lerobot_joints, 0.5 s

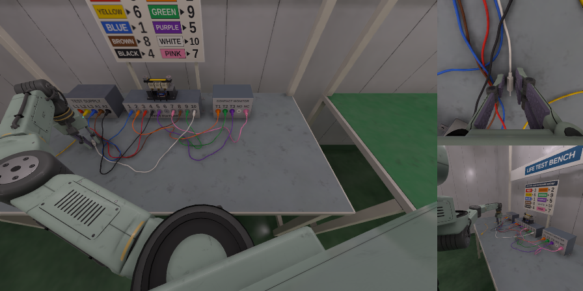R joints -56 96 95 45 -98 -90 -10, 799 387 21, 0 0 -100, -38 93 0, 21. Torso joints 603. Base. Head -18 52. Camera 228 -23 526, 59 -19 -79, -31 -95 0
{"j1.pos": -56.4, "j2.pos": 96.3, "j3.pos": 95.4, "j4.pos": 44.6, "j5.pos": -98.5, "j6.pos": -90.5, "j7.pos": -10.1, "grip.pos": 18, "t1.pos": 603.4, "forward.pos": 0.0, "left.pos": 0.0, "turn_left.pos": 0.0, "pan.pos": -18.1, "tilt.pos": 51.9}

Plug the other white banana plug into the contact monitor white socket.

{"j1.pos": -56.4, "j2.pos": 96.1, "j3.pos": 95.4, "j4.pos": 44.6, "j5.pos": -98.3, "j6.pos": -90.3, "j7.pos": -10.1, "grip.pos": 0, "t1.pos": 603.4, "forward.pos": 0.1, "left.pos": 0.0, "turn_left.pos": 0.0, "pan.pos": -18.1, "tilt.pos": 51.9}
